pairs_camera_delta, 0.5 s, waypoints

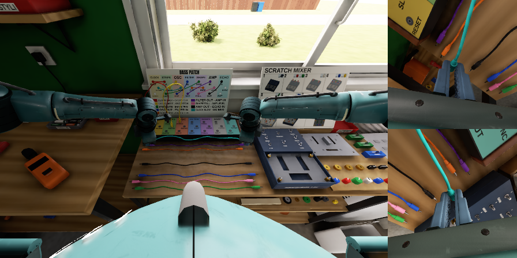R 232 55 585, 25 56 79, 36 -81 46, 9. L -205 56 584, -26 56 78, 36 81 -46, 9. Base. Head 0 46. Camera 556, 0 -70 -72

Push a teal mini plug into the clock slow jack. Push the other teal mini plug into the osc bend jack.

R: position x=-8 y=-10 z=-8 rotation rx=+11.6 ry=-3.0 rz=+18.9 grip=-9 | L: position x=+8 y=-10 z=-7 rotation rx=+11.9 ry=+2.4 rz=-18.7 grip=-9 | base forward=+0 left=+0 turn_left=+0.0 | head pan=+0.0 tilt=-0.1
